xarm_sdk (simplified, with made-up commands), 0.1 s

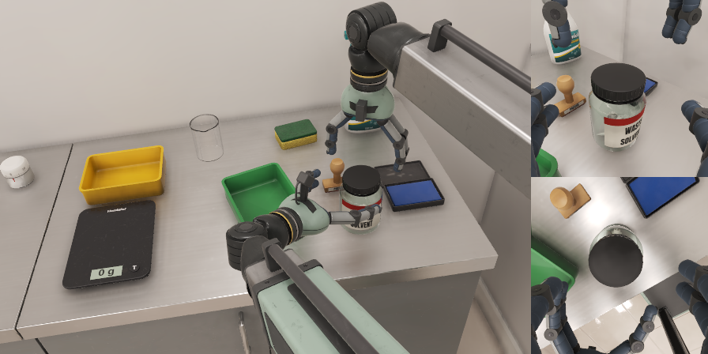R 653 73 177, 0 0 -100, -52 -85 0, 110, tips 0 -64 146, 12 63 146, -12 63 146. L 613 125 124, 62 -74 -26, -77 -64 0, 119, tips 0 69 145, 12 -67 147, -12 -67 147. Camera -39 288 742, 76 -3 -65, -12 -99 -9
right.set_servo_cartesian([653.1, 73.5, 177.4, 179.8, -0.1, -31.5])
right.set_gripper_position(741)
right.move_thumb(0.0, -64.2, 145.7)
right.move_index(11.5, 62.9, 146.4)
right.move_middle(-11.5, 62.9, 146.4)
left.set_servo_cartesian([613.4, 125.3, 123.8, 179.2, -74.8, -49.2])
left.set_gripper_position(804)
left.move_thumb(0.0, 69.1, 145.4)
left.move_index(11.5, -67.3, 147.0)
left.move_middle(-11.5, -67.3, 147.0)

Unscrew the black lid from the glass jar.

right.set_servo_cartesian([653.3, 73.9, 171.5, 179.8, -0.1, -32.0])
right.set_gripper_position(655)
right.move_thumb(0.0, -58.2, 146.1)
right.move_index(11.5, 57.4, 146.9)
right.move_middle(-11.5, 57.4, 146.9)
left.set_servo_cartesian([618.0, 120.7, 115.0, 179.2, -74.8, -49.3])
left.set_gripper_position(726)
left.move_thumb(0.0, 63.1, 145.4)
left.move_index(11.5, -59.3, 147.0)
left.move_middle(-11.5, -59.3, 147.0)
